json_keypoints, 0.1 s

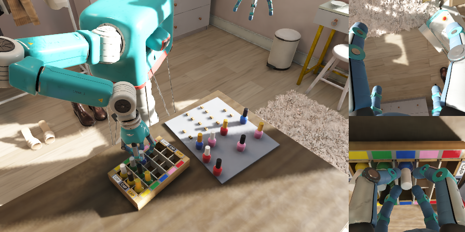R 250 -481 76, 13 -1 -99, 93 34 12, 27, tips 0 -20 123, 21 0 123, 0 20 123, -20 0 123. L 476 194 302, 0 0 -100, 0 -100 0, 126, tips 0 73 123, 73 0 123, 0 -73 123, -73 0 123. Base. Camera 518 -907 692, -25 69 -68, 94 33 -1
{"right": {"points": [234.4, -480.6, 194.8, 227.6, -489.4, 73.0, 271.6, -473.4, 78.5], "thumb": [0.0, -20.4, 122.9], "index": [20.6, 0.0, 122.6], "middle": [0.0, 20.2, 122.9], "ring": [-20.3, 0.0, 123.4]}, "left": {"points": [476.2, 193.5, 421.8, 476.0, 120.5, 301.7, 476.0, 266.6, 301.8], "thumb": [0.0, 72.7, 123.1], "index": [72.8, 0.0, 123.1], "middle": [0.0, -72.8, 123.1], "ring": [-72.8, 0.0, 123.1]}, "base": [0.0, 0.0, 0.000]}

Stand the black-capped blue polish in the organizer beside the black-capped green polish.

{"right": {"points": [236.4, -478.0, 218.6, 229.4, -486.9, 96.8, 274.0, -470.8, 102.4], "thumb": [0.0, -20.9, 122.8], "index": [20.2, 0.0, 122.9], "middle": [0.0, 20.3, 122.9], "ring": [-20.4, 0.0, 123.3]}, "left": {"points": [475.9, 193.5, 421.9, 475.8, 120.5, 301.8, 475.8, 266.6, 301.9]}}
